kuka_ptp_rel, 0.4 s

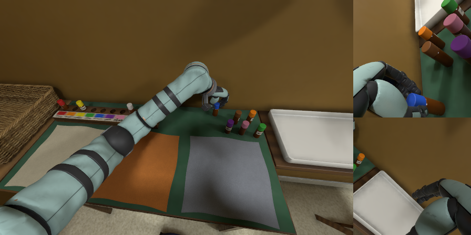R joints -5 96 53 125 -120 101 -172, 423 -369 257, 0 0 -100, 100 0 0, 81, tips 13 -10 103, 18 89 104, 3 90 105. L joints 74 17 -31 74 70 -84 13, 643 -42 57, 15 2 -99, -52 85 -7, 15, tips 13 -24 104, 18 -52 105, 4 -53 106. Torso joints 143. Base. Head 12 34. Camera 216 16 468, 63 17 -76, 19 -98 -5

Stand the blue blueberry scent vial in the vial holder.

L: PTP_REL {A1 0.52, A2 0.06, A3 0.15, A4 -0.15, A5 0.43, A6 -0.45, A7 0.20}
L: GRIP(0.1)
L: SET_thumb({thumb_x 0.2, thumb_y -1.2, thumb_z -0.9})
L: SET_index({index_x -0.9, index_y 2.2, index_z -0.8})
L: SET_middle({middle_x -0.2, middle_y 2.2, middle_z -0.4})
